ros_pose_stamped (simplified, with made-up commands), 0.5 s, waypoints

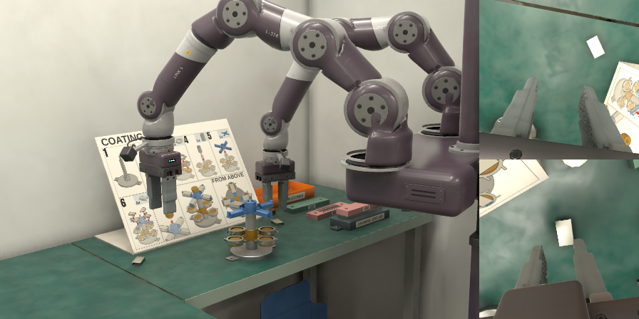R 470 -76 53, 0 1 -100, -49 -87 -1, 32. L 511 306 141, -1 -1 -100, 97 -23 0, 46. Base. Camera -443 1281 519, 59 -78 -20, -80 -60 -3
right_pose: {position: {x: 0.4699, y: -0.0758, z: 0.0533}, orientation: {x: -0.968, y: 0.251, z: -0.001, w: 0.004}}
right_gripper: {position: 0.0321}
left_pose: {position: {x: 0.5108, y: 0.3060, z: 0.1412}, orientation: {x: 0.783, y: 0.622, z: -0.004, w: 0.001}}
left_gripper: {position: 0.0458}
base: {forward: 0.0000, left: 0.0000, turn_left: 0.000}

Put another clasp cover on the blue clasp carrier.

right_pose: {position: {x: 0.4706, y: -0.0861, z: 0.0465}, orientation: {x: -0.968, y: 0.252, z: -0.004, w: 0.001}}
left_pose: {position: {x: 0.5106, y: 0.3067, z: 0.1410}, orientation: {x: 0.783, y: 0.622, z: -0.005, w: 0.001}}
base: {forward: 0.0000, left: -0.0001, turn_left: 0.000}
